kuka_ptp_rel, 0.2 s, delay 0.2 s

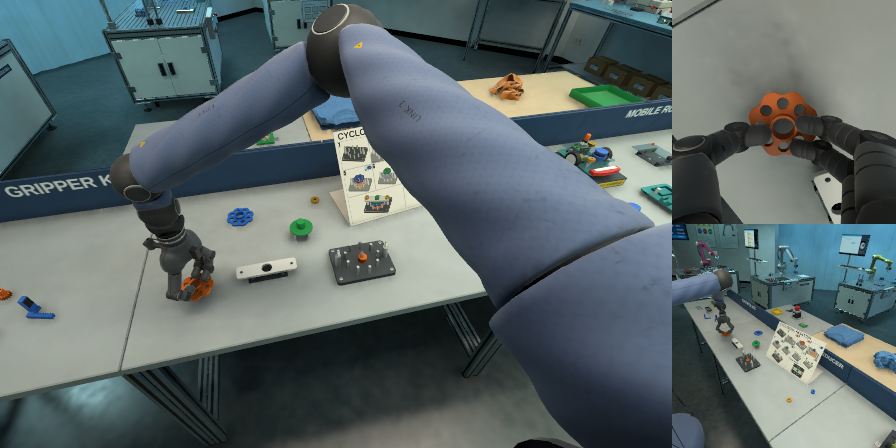R joints 99 -5 -119 87 -60 10 -150, 706 225 40, 1 1 -100, 89 -45 0, 23, tips 0 -26 159, 15 22 161, -15 17 160. Torso joints 788. Base. Head -13 44. Camera 139 -20 747, 70 -16 -70, -23 -97 0

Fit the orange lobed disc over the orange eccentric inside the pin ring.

PTP_REL {A1 2.09, A2 4.31, A3 0.84, A4 4.63, A5 -0.76, A6 -0.04, A7 1.69}
GRIP(7.8)
SET_thumb({thumb_x 0.0, thumb_y 1.8, thumb_z -0.9})
SET_index({index_x 0.0, index_y -2.1, index_z -1.3})
SET_middle({middle_x 0.0, middle_y -1.0, middle_z -0.2})
